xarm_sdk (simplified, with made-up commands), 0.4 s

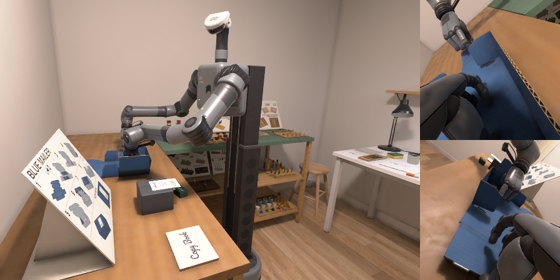R 480 -321 19, 2 11 -99, 13 99 11, 30, tips 17 14 109, 27 77 109, 6 44 75, -13 40 66. L 478 -55 2, 0 0 -100, -12 99 0, 29, tips 17 -15 108, 27 -77 109, 6 -44 75, -13 -40 66. Base. Camera 550 1112 452, -37 -89 -25, -93 37 4
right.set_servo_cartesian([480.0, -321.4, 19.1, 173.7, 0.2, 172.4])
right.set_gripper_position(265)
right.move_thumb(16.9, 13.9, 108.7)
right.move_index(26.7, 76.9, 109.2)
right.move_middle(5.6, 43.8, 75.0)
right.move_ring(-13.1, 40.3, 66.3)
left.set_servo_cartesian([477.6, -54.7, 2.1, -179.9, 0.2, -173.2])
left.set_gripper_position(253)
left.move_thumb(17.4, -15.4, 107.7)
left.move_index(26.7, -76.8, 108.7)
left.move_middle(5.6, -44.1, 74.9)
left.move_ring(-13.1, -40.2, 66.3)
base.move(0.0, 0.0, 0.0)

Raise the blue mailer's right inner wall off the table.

right.set_servo_cartesian([482.1, -303.8, 40.5, 170.7, 0.0, 172.7])
right.set_gripper_position(132)
right.move_thumb(17.9, 19.4, 106.2)
right.move_index(26.6, 76.3, 109.2)
right.move_ring(-13.3, 39.9, 66.1)
left.set_servo_cartesian([476.0, -51.9, -15.1, -180.5, 0.0, -172.9])
left.set_gripper_position(327)
left.move_thumb(18.8, -12.8, 110.7)
left.move_index(27.7, -87.8, 112.7)
left.move_middle(5.6, -44.1, 75.0)
left.move_ring(-13.3, -40.3, 65.8)
